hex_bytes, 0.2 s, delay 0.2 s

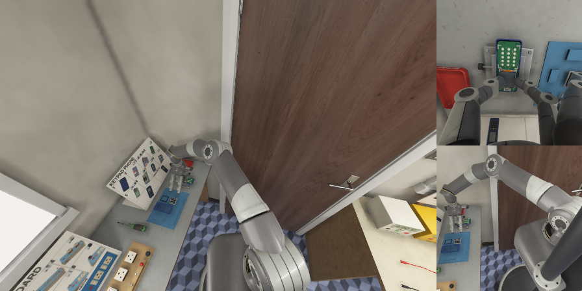R -269 946 597, 0 100 0, -26 0 -97, 18, tips 0 -22 176, 30 123 159, 0 20 178, -30 122 159. Base. Camera 1000, 0 71 70, 100 0 0

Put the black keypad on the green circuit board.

8087FF7F1800800800E098008008008008077F180080080080080C7F9800800800
